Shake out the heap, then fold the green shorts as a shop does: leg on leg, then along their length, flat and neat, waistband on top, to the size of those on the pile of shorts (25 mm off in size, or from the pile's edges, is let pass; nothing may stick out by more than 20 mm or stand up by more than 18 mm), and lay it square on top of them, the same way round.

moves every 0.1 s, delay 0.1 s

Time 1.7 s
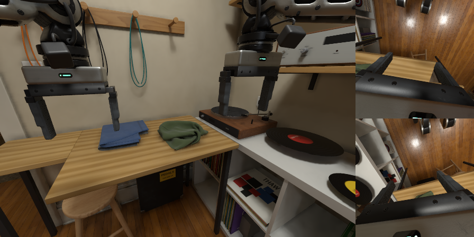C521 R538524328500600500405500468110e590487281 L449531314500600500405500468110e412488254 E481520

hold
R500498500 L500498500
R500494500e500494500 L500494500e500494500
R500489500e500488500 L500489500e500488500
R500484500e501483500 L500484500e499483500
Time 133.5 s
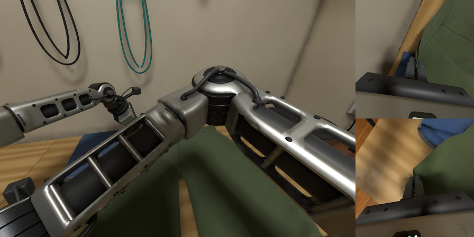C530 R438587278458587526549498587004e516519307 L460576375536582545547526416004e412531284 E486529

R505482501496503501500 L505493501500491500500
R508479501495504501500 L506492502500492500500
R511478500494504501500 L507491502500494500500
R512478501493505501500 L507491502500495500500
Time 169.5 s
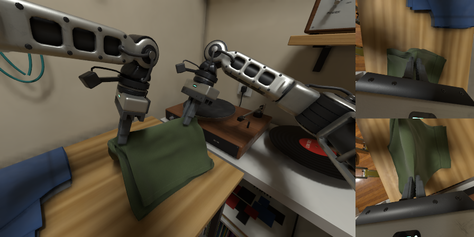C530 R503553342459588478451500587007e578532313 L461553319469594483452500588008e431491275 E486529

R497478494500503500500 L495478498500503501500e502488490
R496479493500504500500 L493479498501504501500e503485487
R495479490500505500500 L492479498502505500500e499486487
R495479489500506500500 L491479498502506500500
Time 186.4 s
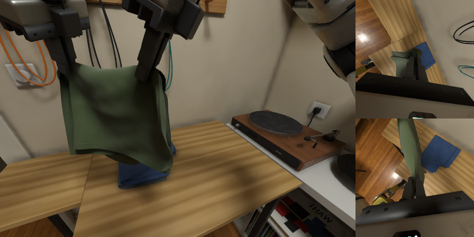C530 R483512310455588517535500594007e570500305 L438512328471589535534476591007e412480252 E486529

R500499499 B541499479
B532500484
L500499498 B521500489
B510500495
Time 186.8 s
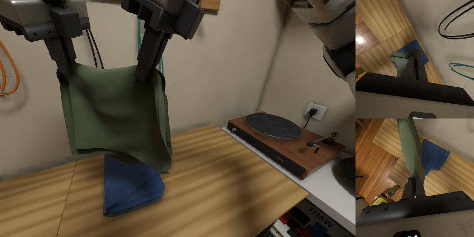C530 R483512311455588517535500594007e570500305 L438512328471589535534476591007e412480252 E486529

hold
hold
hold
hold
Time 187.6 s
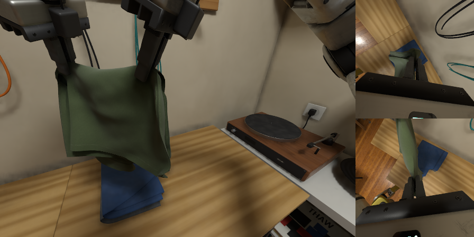C530 R483512311455588517535500594007e570500306 L438512327471589535534476591007e411480252 E486529

E504505
E520522
E538543
E547553
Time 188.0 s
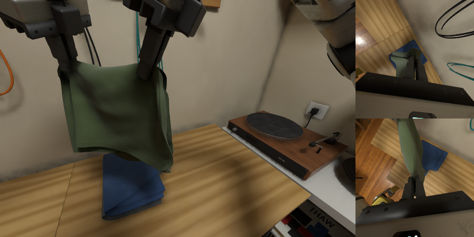C531 R485512311455588518537500593007e572499304 L440512329472589535536476590007e412479254 E487530

E538542
hold
hold
hold
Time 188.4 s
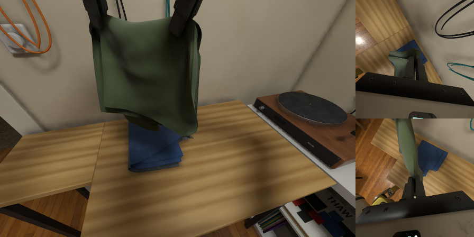C542 R499508314459588525552500585007e583495292 L458508339478589540551476583007e418475270 E497541

hold
hold
hold
hold
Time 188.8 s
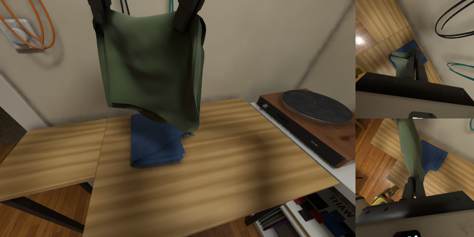C543 R499507314459588525553500585007e584495291 L459507339479589540552476582007e418475271 E497541

hold
hold
hold
hold
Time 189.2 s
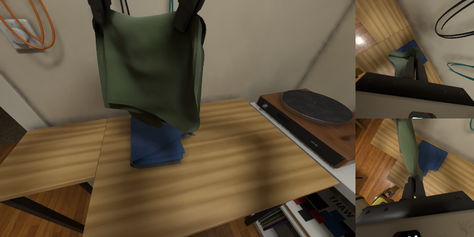C543 R499507314459588525553500585007e584495291 L459507339478589540552476582007e418475271 E497541

hold
hold
hold
hold
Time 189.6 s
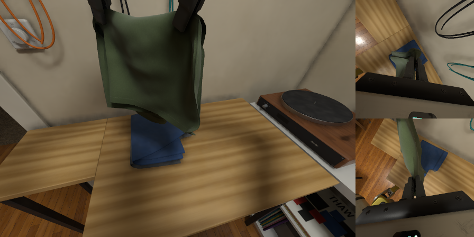C543 R499507314459588526553500585007e584495291 L459507339478589540552476582007e418475271 E497541

hold
hold
hold
hold
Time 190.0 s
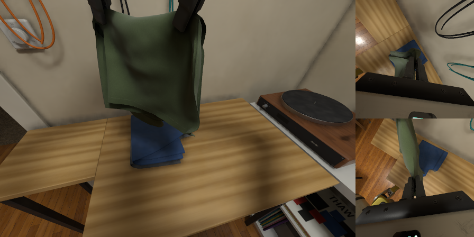C543 R499507314459588526553500585007e584495291 L459507339478589540552476582007e418475271 E497541

hold
hold
hold
hold
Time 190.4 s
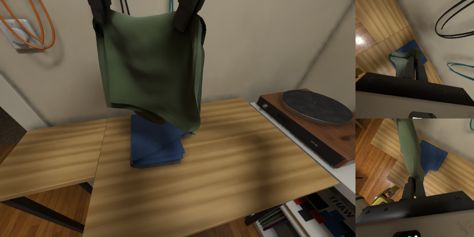C543 R499507314459588526553500585007e584495291 L459507339478589540552476582007e418475271 E497541

hold
hold
hold
hold
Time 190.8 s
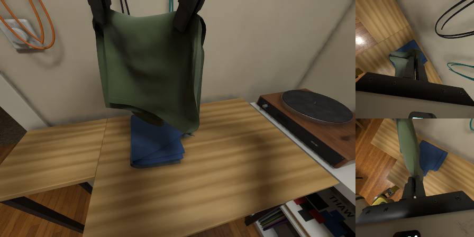C543 R499507314459588526553500585007e584495291 L459507339478589540552476582007e418475271 E497541

hold
hold
hold
hold
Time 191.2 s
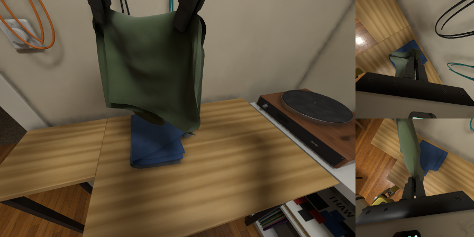C543 R499507314459588526553500585007e584495291 L459507339478589540552476582007e418475271 E497541

hold
hold
hold
hold
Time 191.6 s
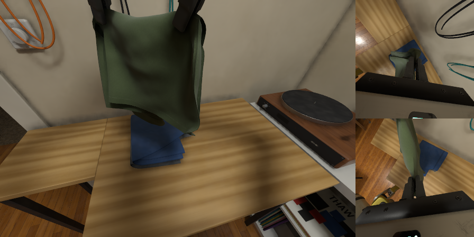C543 R499507314459588526553500585007e584495291 L459507339478589540552476582007e418475271 E497541

hold
R503502502500501500500 L504502504501501500500
R506505504501503500500 L509505508502502500500
R508507506501505500500 L513507512503504500500
R509508507501505500500 L515508513503505500500
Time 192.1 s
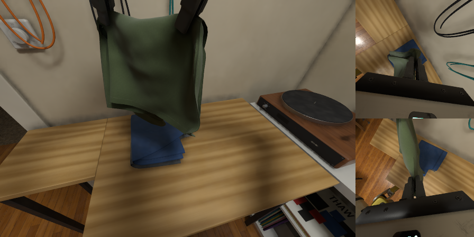C543 R501508315460588527555499584007e585496291 L461508341479589541553475581007e419475272 E497541

R510509508501506500500 L516509515504506499500
R511510508501506500500 L517510516504506499500
R511509508501506500500 L517510516504505499500
R511509508501506500500 L517509516504505499500
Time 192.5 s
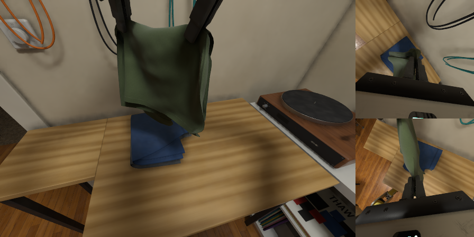C543 R505512318462587531561498579007e589498290 L467512347483587547559470575007e422477276 E497541

R511509508501506500500 L517509515504505500500
R511510508501506500500 L517509515504506500500
R511509508501506500500 L517509516504506499500
R511509508501506500500 L517510516504505499500
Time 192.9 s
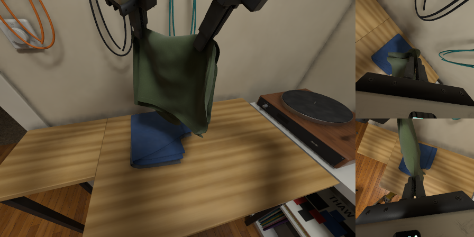C543 R510517321465587536568497573007e593500289 L475517354488584553564466569007e426479280 E497541

R511510509501506500500 L517510515504505499500
R511510509502506500500 L517510515504505499500
R510510509502505500500 L517510515503504499500
R510510509501505500500 L517510514503504500500
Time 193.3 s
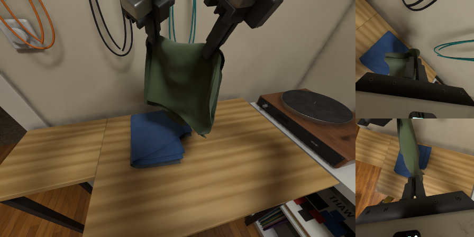C543 R514521325468586541574496567007e596503288 L482521361493581558569462561007e430483284 E497541

R511511509501505500500 L518510514503504500500
R511511509501505500500 L517510514503504499500
R511510509501505500500 L517511514503504499500
R510510509501505500500 L517511514504505499500
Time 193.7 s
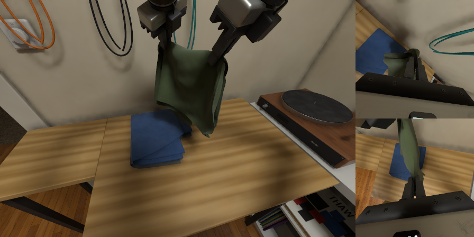C543 R519526329471585544579495561007e599506287 L490526367497579561572459556007e435486288 E497541

R511510509501505500500 L517510514504505499500
R511510509502505500500 L517510514503504499500
R511510509502505500500 L517511514503504500500
R510511509501505500500 L518511514503504500500
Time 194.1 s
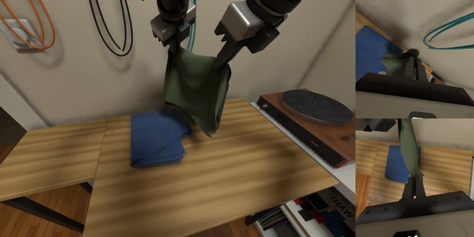C543 R524530333475584548583494555007e602509286 L497531373503576565575456549007e441491291 E497541

R510511509501506500500 L517510514504504499500
R510510509501506500500 L517510514504504499500
R510510509501505500500 L516510513503504499500
R510511509501505500500 L516511513503504499500
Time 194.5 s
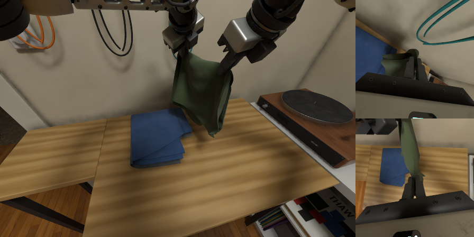C543 R528535337479583551587493548007e604511285 L505535379507573568577453542007e447496294 E497541

R508511509502505500500 L516511513503504499500
R507511509502505500500 L515511513502505499500
R506511509501505500500 L515511513502505498500
R506511509501506500500e501502500 L514511512502505498500
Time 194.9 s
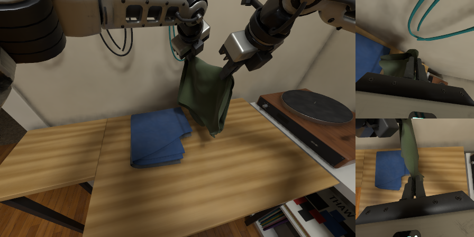C543 R532540341482582554591492541007e605514285 L512540385513570570579451536006e453502297 E497541

R506511509501506500500e501502500 L514511512502505499500
R506511508501505500500e501503500 L514511512503504499500
R506511508501505500500 L514511512503504498500
R506510508502505500500 L513510511502505498500
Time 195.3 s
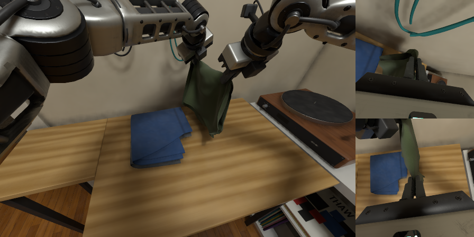C543 R534545345487582556594492534006e605515285 L518546390519568571581448529006e459510298 E497541

R505509507501504500500 L512508510501504499500
R504507505501503500500 L509507508501502499500
L505503504
L501500501
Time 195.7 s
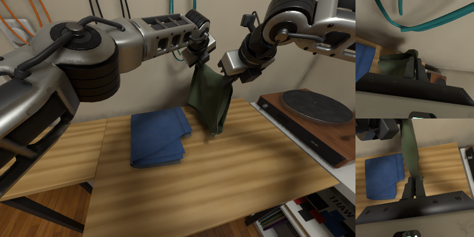C543 R536549349490581558596491528006e605517285 L523550394524567571581446523006e466517298 E497541

R500499500 L500499500501500500500
hold
hold
hold
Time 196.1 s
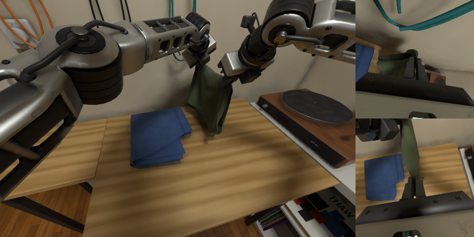C543 R536550349490581558596491528006e606517285 L524550395524566571581446523006e467517298 E497541

hold
R500500499
R500499499 L500499499
R500499499
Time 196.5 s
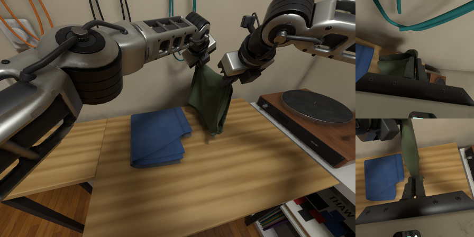C543 R536550349490581558596491528006e606517285 L523550395524566571581446523006e467517298 E497541

hold
hold
hold
hold
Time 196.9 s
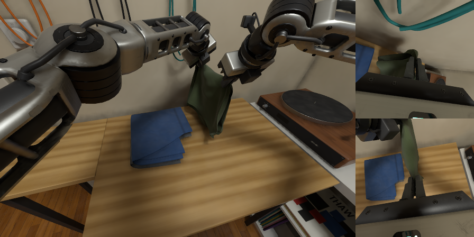C543 R536550349491581558596491528006e606517285 L523550395524566571581446523006e466517298 E497541

hold
hold
hold
hold
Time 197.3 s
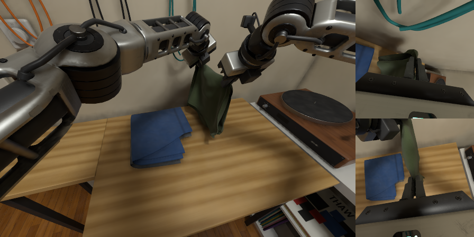C543 R536550349490581558596491528006e606517285 L523550395524566571581446523006e466517298 E497541

hold
hold
hold
hold
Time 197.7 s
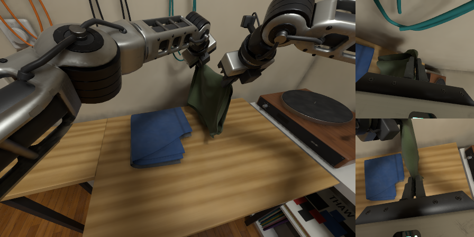C543 R536550349490581558596491528006e606517285 L523550395524566571581446523006e466517298 E497541

hold
hold
hold
hold
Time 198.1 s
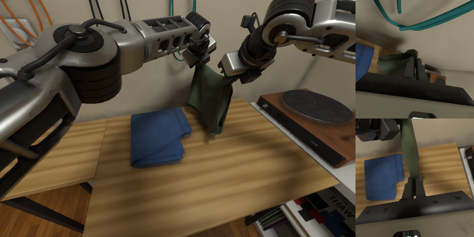C543 R536550349490581558596491528006e606517285 L524550395524566571581446523006e466517298 E497541

hold
hold
hold
hold
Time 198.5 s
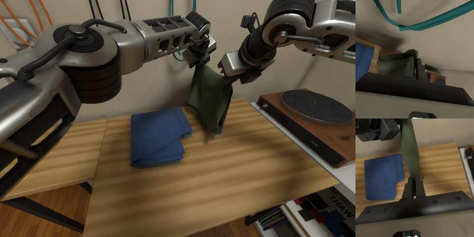C543 R536550349490581558596491528006e606517285 L524550395524566571581446523006e466517298 E497541

hold
hold
hold
hold
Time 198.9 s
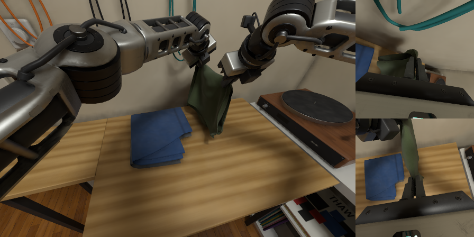C543 R536550349490581558596491528006e606517285 L524550395524566571581446523006e466517298 E497541

hold
hold
hold
hold
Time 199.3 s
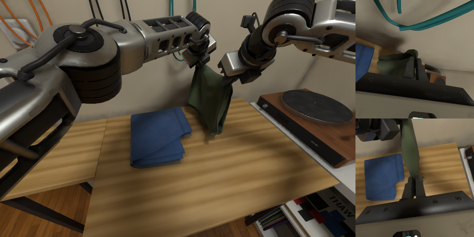C543 R536550349490581558596491528006e606517285 L523550395524566571581446523006e466517298 E497541

hold
hold
hold
R500505499 L500505500
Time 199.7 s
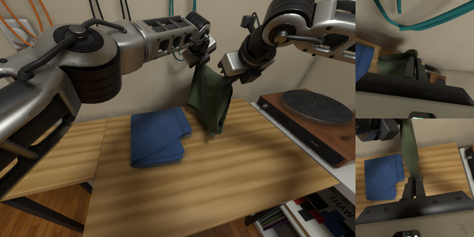C543 R536550349490581558596491528006e606517285 L523550395524566571581446523006e466517298 E497541

R500510499 L499511500
R500515500 L499517500
R499518500500501500500 L499520500
R499520499 L499521500
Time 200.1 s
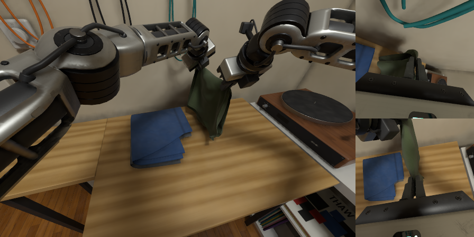C543 R536553348491581558596491528006e606519285 L523554395524566571581446523006e465518299 E497541

R499519499 L498521500
R498518499 L497520499
R495516498 L495518498500501499500
R492513497 L492515498501500498500
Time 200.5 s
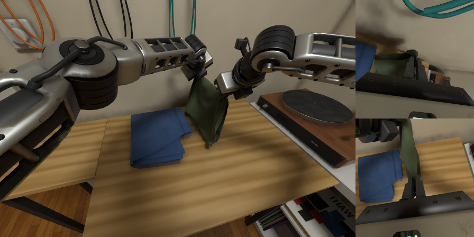C543 R536562348491581558596491527006e606523286 L523563394524566571581446523006e463522300 E497541

R489510497 L489513497501500498500
R487508496500500499500e492499508 L487509496500500498500
R485506495e488496510 L484506496e481491502
R483503495500500498500 L483503496499501499500e482489501
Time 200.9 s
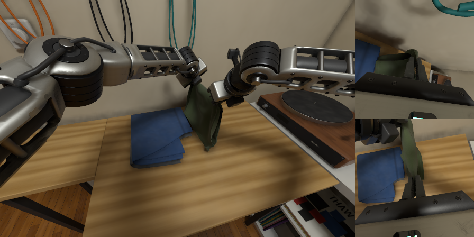C543 R531567347491581558596491527006e603524289 L518569393526565572579443522006e455521302 E497541

R482503494 L482502495e480491501
R481502494500500498500 L481502494
R481502494 L481502494499501500500
R481502494500500499500 L481501495499501500495
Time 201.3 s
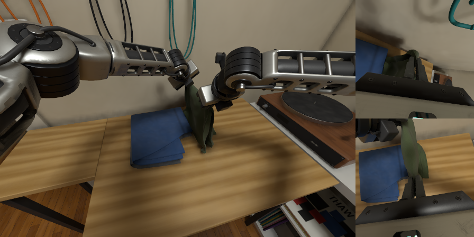C543 R524569345493581558595488527006e597523294 L510570391527565571579443522006e446517302 E497541

R482503495500500498500 L482501495
R482504495 L482503495499501500500
R482505494499501498500 L481504495498501499500
R482506494499501498500 L482505495498501499500
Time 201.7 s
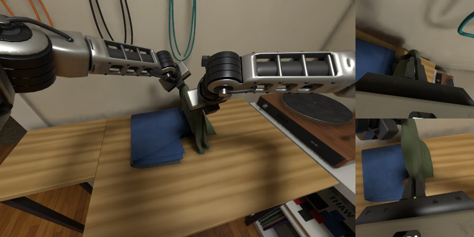C543 R516570343495581558595486527006e589523299 L502571389529566570579443522004e438514302 E497541

R482506495499500498500 L483505495498502499500
R482507495499500498500 L483506495498502499500
R482507495499500498500 L482507495498501499500
R482507494500500498500 L482507495498501499500
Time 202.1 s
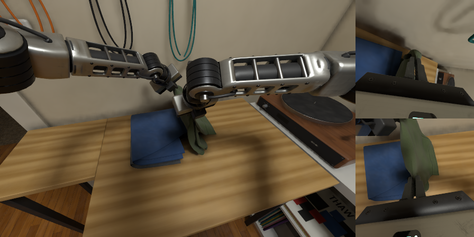C543 R508573340498582557595483527006e581523303 L495573387531568567579442522004e429514301 E497541

R483507495500500498500e480497506 L482506495498502499500
R484507495499501498500e479498506 L483505495498502499500e485500496
R484506495499501498500 L484506496498502499500
R486506495499500498500 L487505497498501499500
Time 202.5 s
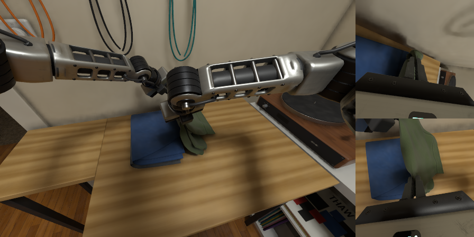C543 R500576338501583556594480527006e572523306 L487576384534569564578442522004e422515299 E497541

R489505497 L490504497
R494502498 L494501498
hold
L500500500500501500500
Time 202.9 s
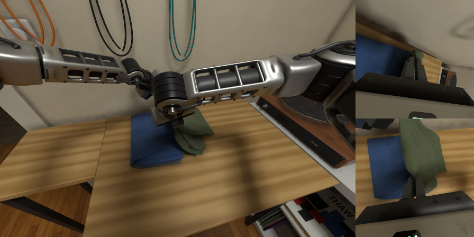C543 R496578337503583556594479527006e566524307 L483578383535570562578441522004e418516298 E497541

hold
R500500500 L500500500500500500500
hold
hold
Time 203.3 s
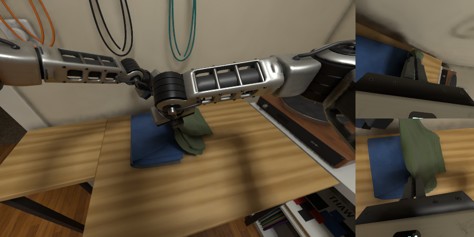C543 R496578337503583556594479527006e566524307 L482578383535570562578441522004e418516298 E497541

R497503499500500499500 L496502499
R492506498500501498500 L492505498499501499500
R488508497500501497500 L488508497
R487509497500500496500 L486510497498501499500
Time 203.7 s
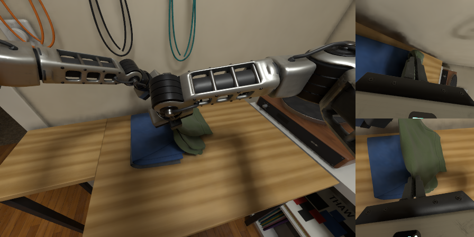C543 R494579337504583556594478527006e563524308 L481579383536570562578441521004e416517298 E497541

R486510496500500496500 L485510497498502499500
R485510496500501496500 L484510497498502498500
R484511496500501497500 L485510497498502498500
R485511496500500497500 L485510497498502498500
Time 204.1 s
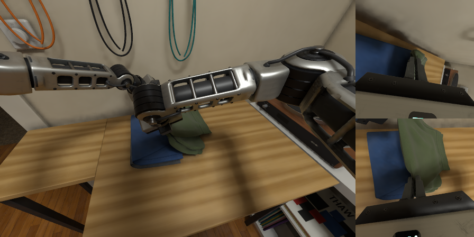C543 R488584335509583555593472526006e554526309 L475584382539571559577440521004e411520296 E497541

R485510496499500496500 L484511496
R485510496499500496500 L484511496499501499500
R485511496500500496500 L485511496498502499500
R486511497500500497500 L485510497498502498500
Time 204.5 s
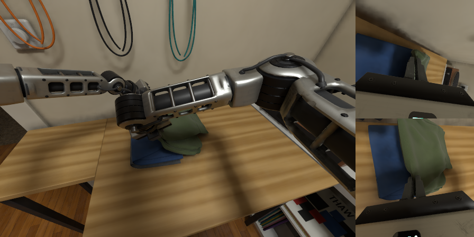C543 R481588334514583554591468526006e545529308 L468588380541572556576439521004e406525294 E497541

R486510496500500497500 L486510497499501498500
R486509496 L486510496
R487509496501501498500 L487509496500501498500
R487510496501501498500 L487510496
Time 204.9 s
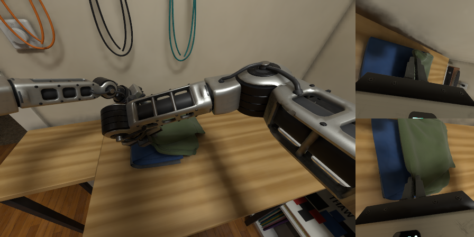C543 R475593332517582555589464526006e536532307 L462593379544572554575438521004e401530291 E497541

R487510496500500498500 L486510496499501498500
R487510496500500498500 L487509496
R488509496500500498500 L487509497500500499500
R488509496501500498500 L488509497500501498500
